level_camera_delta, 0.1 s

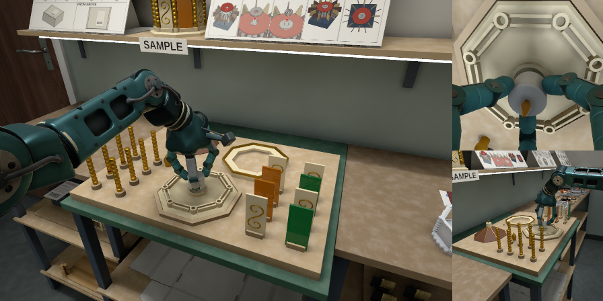R -74 367 534, 7 99 12, -80 13 -59, 32, tips 0 -24 152, 21 12 152, -21 12 152. Base. Camera 1242, -1 49 87, 100 1 0

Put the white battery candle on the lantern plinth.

R501505501500500501485t500510496i487493494m513493494 B500500500
